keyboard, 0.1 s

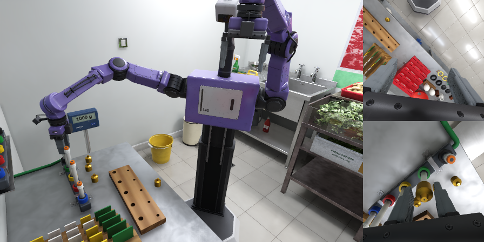R -492 549 794, 0 100 0, -15 0 99, 39. L 176 123 623, 0 100 0, 96 0 -28, 94. Base. Camera 704, 2 44 90, 100 -4 0

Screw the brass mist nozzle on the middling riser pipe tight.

R> x17
